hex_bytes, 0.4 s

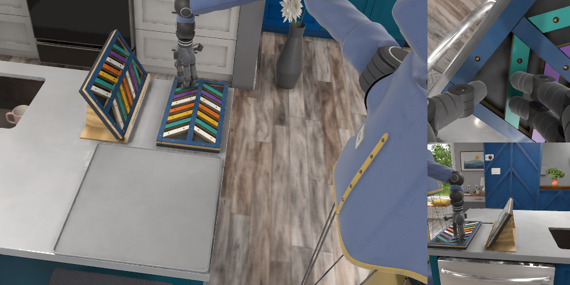R -50 1175 1670, 1 100 -1, 50 -1 -87, 25, tips 0 -25 177, 15 23 178, -15 23 178. Base. Camera 2149, 4 67 74, 100 -6 0

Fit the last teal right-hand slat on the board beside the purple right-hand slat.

7F77F87AB800800800BDD8007997FF80087D80580088680D800800800
